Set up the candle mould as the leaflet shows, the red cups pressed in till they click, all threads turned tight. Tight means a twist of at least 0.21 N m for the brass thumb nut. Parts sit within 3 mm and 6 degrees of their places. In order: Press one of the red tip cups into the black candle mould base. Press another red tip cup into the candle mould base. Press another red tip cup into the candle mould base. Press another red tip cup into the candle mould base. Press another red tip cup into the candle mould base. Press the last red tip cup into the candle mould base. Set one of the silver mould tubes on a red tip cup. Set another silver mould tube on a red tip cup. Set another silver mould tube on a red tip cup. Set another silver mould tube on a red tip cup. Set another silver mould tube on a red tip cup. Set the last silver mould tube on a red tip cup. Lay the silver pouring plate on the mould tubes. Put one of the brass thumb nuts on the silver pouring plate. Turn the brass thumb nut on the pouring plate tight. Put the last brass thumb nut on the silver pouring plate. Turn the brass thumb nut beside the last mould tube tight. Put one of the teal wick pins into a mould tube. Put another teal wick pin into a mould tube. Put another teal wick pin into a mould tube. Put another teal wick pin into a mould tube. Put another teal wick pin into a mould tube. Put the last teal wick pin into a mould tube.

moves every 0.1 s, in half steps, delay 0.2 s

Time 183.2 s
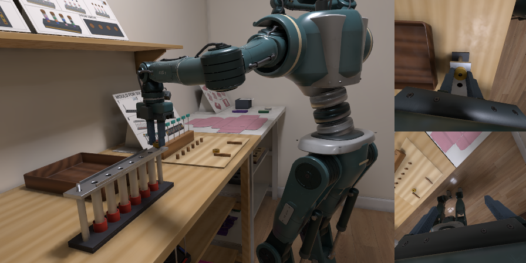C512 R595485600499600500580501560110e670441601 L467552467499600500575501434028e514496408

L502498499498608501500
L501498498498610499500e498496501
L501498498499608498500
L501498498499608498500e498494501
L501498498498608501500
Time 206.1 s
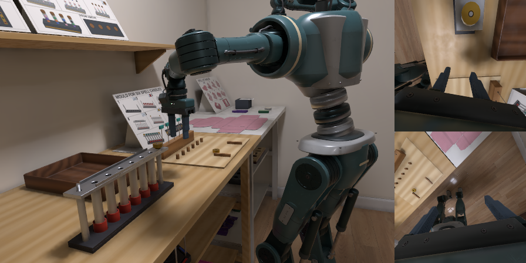C512 R595484600499600500580501560110e670442601 L484553492499600500420499560046e499487419

L536518550502462499500
L536518550500462500500
L537520552500462500500e462494566
L537518552502462499500e465492569
L536518550502462499500e471494570
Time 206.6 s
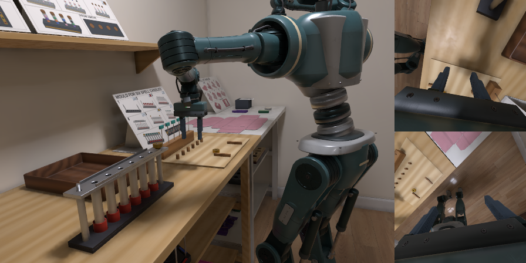C512 R595484600499600500580501560110e670442601 L494559506499600499404499528049e488486433

L536518550500462500500
L536520550499462498500
L537518552502464499500
L536518550502464499500
L537518552502462499500
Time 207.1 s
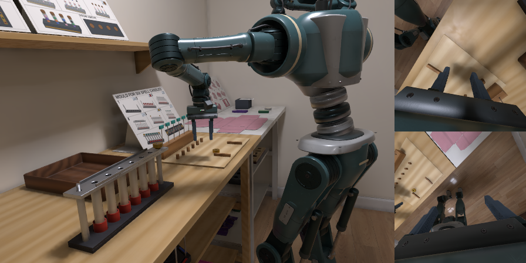C512 R595485600499600500580501560110e671441601 L504564520500600499400500492049e480485453

L537518552500462500500e495508579
L535518552500462500500
L534520548502464499500
L531528539502470499500
L521534529500478500500
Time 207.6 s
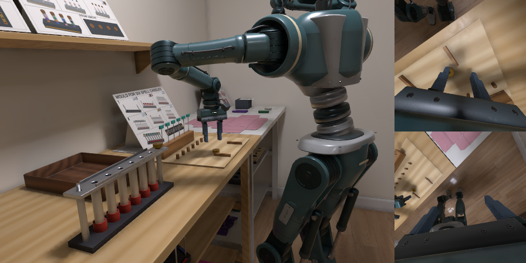C512 R595485600499600500580501560110e670441601 L514569535499600499409499458049e478488474

L512532517
L504522505
L499512498
hold
hold
